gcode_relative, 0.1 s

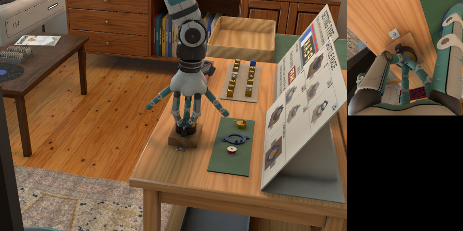R 553 116 61, -2 -1 -100, 16 -99 0, 15, tips 0 -14 146, 108 -36 133, 9 12 147, -10 14 146, -109 -36 133. Camera 783 -991 661, -21 86 -46, 97 25 3

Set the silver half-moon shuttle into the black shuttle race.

G91 G1 X0.4 Y-0.1 Z6.2 A0.4 B-0.3 C0.0 S15.8
M100 (thumb) 0.0 2.9 -0.2
M100 (middle) -1.9 -1.1 -0.7
